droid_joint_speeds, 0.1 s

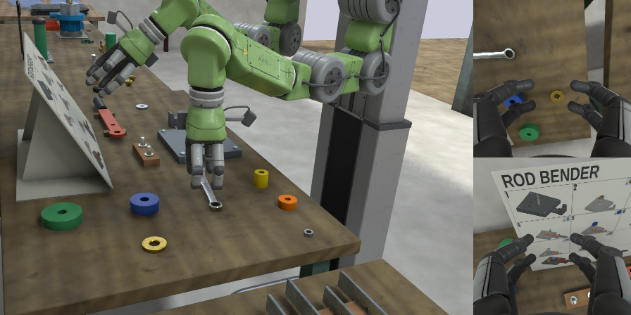R joints -32 -3 83 39 121 98 -84, 642 8 1123, 71 -13 -69, -18 -98 0, 56, tips 18 -36 146, 18 36 146, -18 36 146, -18 -36 146. L joints 18 -4 83 34 62 -150 -60, 515 341 1017, 0 0 -100, 24 97 0, 49, tips 18 33 132, 18 -33 132, -18 -33 132, -18 32 132. Torso joints 757. Base. Camera 821 1112 1424, -40 -83 -39, -91 41 7

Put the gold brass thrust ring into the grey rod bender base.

[0.00, 0.03, -0.02, -0.02, 0.00, -0.01, 0.01, 0.55, 0.000, 0.000, 0.000, 0.000, 0.000, 0.000, 0.000, 0.000, 0.000, 0.000, 0.000, 0.000, -0.01, 0.24, -0.28, -0.04, -0.11, 0.15, -0.02, 0.61, 0.000, 0.000, 0.000, 0.000, 0.000, 0.000, 0.000, 0.000, 0.000, 0.000, 0.000, 0.000, 0.000, 0.000, 0.000, 0.00]
